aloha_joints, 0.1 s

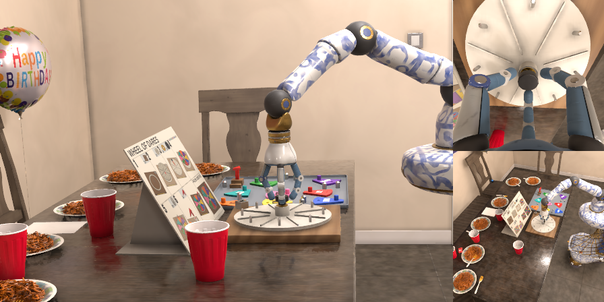R joints -14 56 24 74 -24 56 -112, 566 264 848, 0 0 -100, -90 44 0, 46, tips 0 -31 147, 27 16 147, -27 15 146. Torso joints 538. Base. Camera 403 2193 1292, 16 -97 -16, -99 -15 -5
[-0.239, 0.983, 0.421, 1.284, -0.427, 0.969, -1.952, 0.32, 0.000, -0.031, 0.147, 0.027, 0.016, 0.147, -0.027, 0.015, 0.146, 0.538, 0.000, 0.000, 0.000]

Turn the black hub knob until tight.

[-0.203, 0.995, 0.486, 1.287, -0.495, 0.982, -2.221, 0.32, 0.000, -0.031, 0.147, 0.027, 0.015, 0.147, -0.026, 0.016, 0.147, 0.538, 0.000, 0.000, 0.000]
